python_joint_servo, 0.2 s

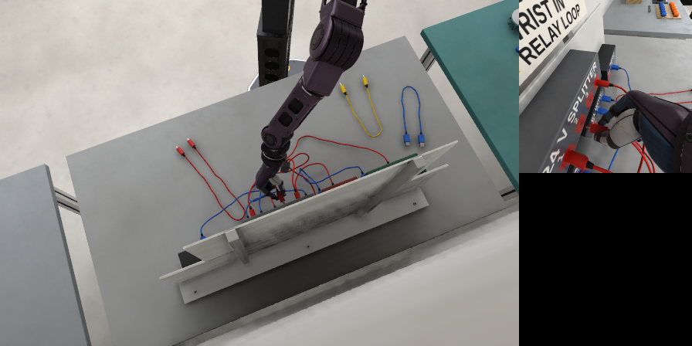R joints 6 86 -120 67 -51 -23 -34, -15 -698 1004, 57 -36 -74, -81 -39 -43, 3, tips 12 26 105, 15 46 106, 6 38 53, -8 36 47, -18 36 43. Torso joints 924. Base. Camera -7 -968 2058, -6 30 -95, 99 15 -2
arm.servo_j([0.099, 1.508, -2.103, 1.176, -0.896, -0.398, -0.586])
arm.gripper.move(0.003)
arm.move_thumb(0.012, 0.026, 0.105)
arm.move_index(0.015, 0.046, 0.106)
arm.move_middle(0.006, 0.038, 0.053)
arm.move_ring(-0.008, 0.036, 0.047)
arm.move_little(-0.018, 0.036, 0.043)
torso.move(0.924)
base.move(0.000, 0.000, 0.000)

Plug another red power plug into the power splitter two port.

arm.servo_j([0.112, 1.531, -2.075, 1.157, -1.043, -0.288, -0.449])
arm.gripper.move(0.000)
arm.move_thumb(0.014, 0.041, 0.101)
arm.move_index(0.016, 0.033, 0.100)
arm.move_middle(0.006, 0.037, 0.053)
